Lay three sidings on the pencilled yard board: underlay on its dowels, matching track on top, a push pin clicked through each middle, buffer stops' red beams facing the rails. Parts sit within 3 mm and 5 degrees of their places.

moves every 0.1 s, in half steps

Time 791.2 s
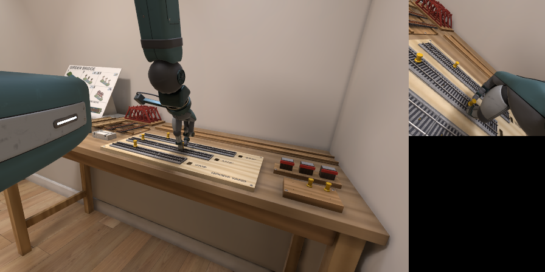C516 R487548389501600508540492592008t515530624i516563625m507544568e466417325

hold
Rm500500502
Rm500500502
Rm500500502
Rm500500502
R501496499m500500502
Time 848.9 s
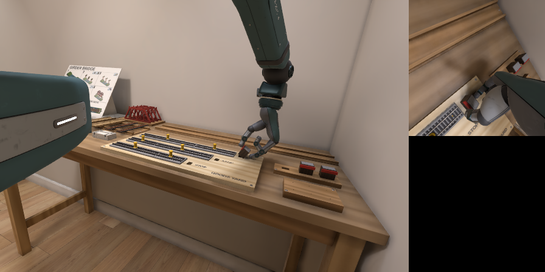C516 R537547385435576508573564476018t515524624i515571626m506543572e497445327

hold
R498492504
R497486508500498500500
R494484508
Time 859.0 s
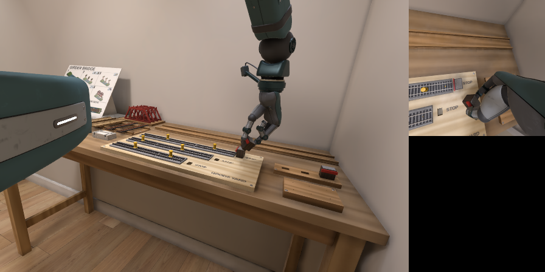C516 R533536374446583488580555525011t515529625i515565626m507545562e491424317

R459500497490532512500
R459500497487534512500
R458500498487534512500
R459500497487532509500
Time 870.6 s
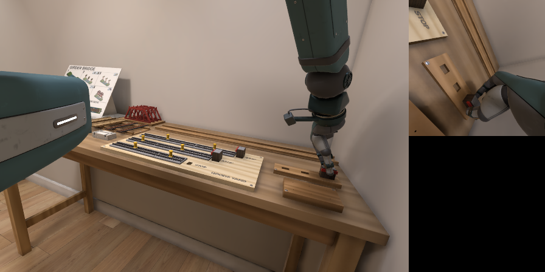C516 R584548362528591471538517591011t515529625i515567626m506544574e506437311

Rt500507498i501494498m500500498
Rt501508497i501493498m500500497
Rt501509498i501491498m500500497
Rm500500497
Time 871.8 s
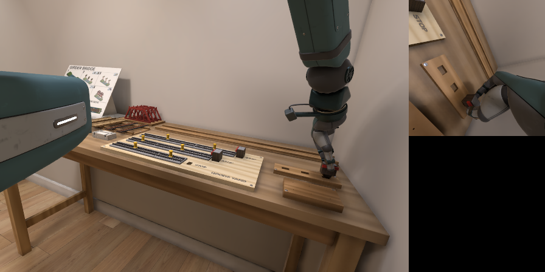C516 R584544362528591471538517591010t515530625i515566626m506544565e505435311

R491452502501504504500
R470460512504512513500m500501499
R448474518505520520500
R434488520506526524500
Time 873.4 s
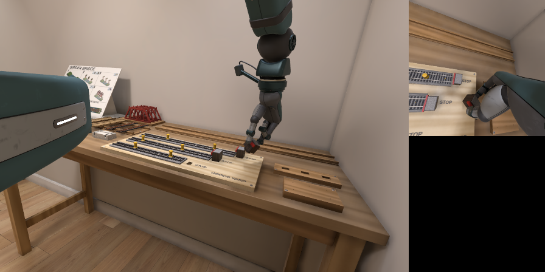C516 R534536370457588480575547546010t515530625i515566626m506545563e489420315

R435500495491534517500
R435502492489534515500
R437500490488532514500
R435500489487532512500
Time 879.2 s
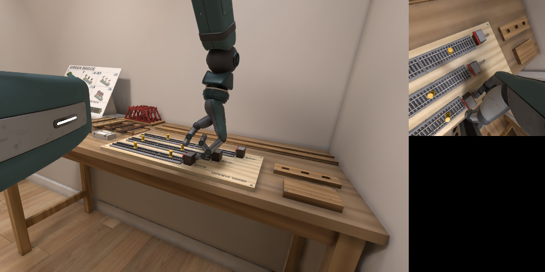C516 R496544368433574496573565479019t515523625i515571626m506544574e478419322

hold
R501498499
R504496496
R504496496500502500500
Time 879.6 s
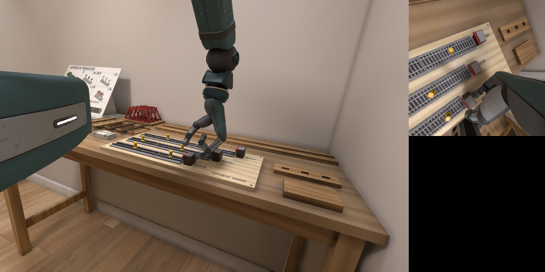C516 R496543367433574496573565479019t515523625i515571626m506544574e478419322

hold
R500500500
hold
hold
R500486500
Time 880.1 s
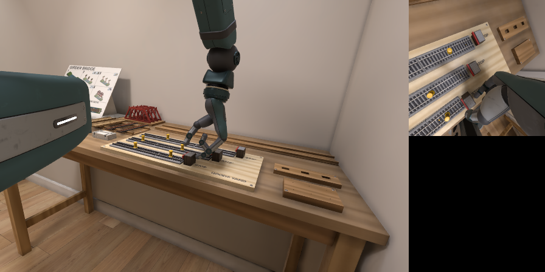C516 R496543367432574496573565479019t515523625i515571626m506544574e478419322

R500470500
R499448499
R499436496t500497500i500502500
R495434491
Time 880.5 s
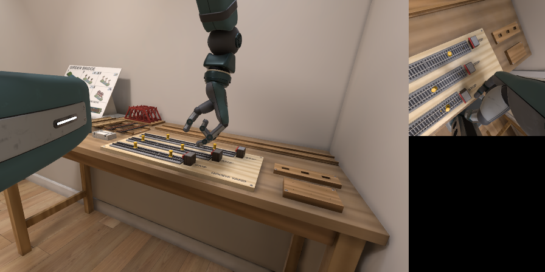C516 R496532367433574496573565479021t515522625i515572626m506544574e475414318

R491440487t500495500i500504500
R488444481i500504500
R487442480t501496500i500504500
R484426474t501493500i500507500
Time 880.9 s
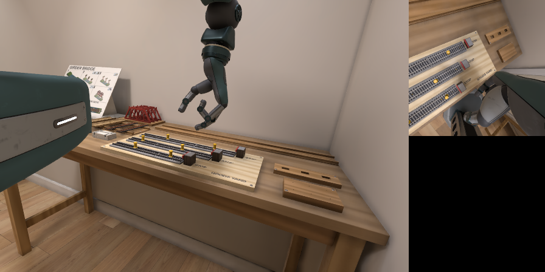C516 R493520363433574496573565479027t515518625i515576626m506544574e471407310

R480414469t500496500i500504500
R481424471t500493500i500507500
R487446480
R495474491499498501500
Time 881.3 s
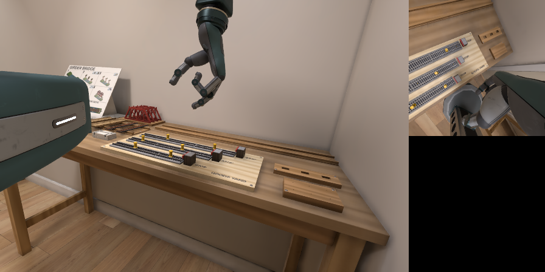C516 R490506358433574496573565479038t515511625i515584626m506544574e464400300

hold
R501500499
hold
hold
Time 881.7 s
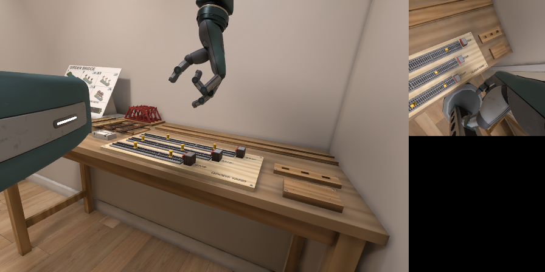C516 R490506358432574496573565479039t515510625i515584626m506544574e464399299

hold
hold
hold
hold
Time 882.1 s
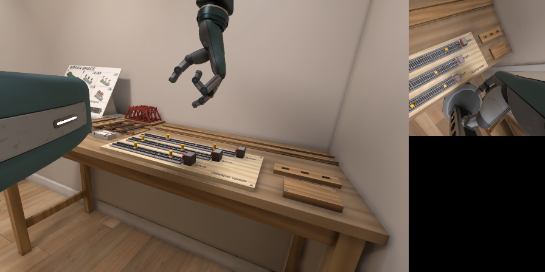C516 R490506358432574496573565479039t515510625i515584626m506544574e464399300

hold
hold
hold
hold
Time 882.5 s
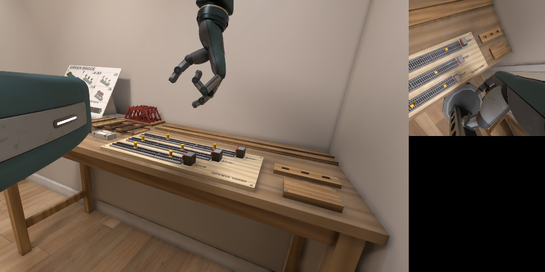C516 R490506358432574496573565479039t515510625i515584626m506544574e464399300

done
